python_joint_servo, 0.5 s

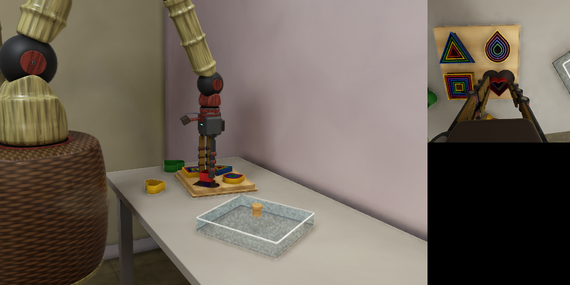R joints -3 22 36 95 1 26 13, 552 29 70, 0 0 -100, -18 -98 0, 46. Torso joints 333. Base. Camera -90 -1054 446, 51 83 -22, 86 -52 2
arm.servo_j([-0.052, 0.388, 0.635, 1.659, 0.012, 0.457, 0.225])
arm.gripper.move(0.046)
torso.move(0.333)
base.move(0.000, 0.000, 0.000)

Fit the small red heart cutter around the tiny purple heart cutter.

arm.servo_j([-0.052, 0.425, 0.650, 1.638, 0.010, 0.426, 0.227])
arm.gripper.move(0.061)
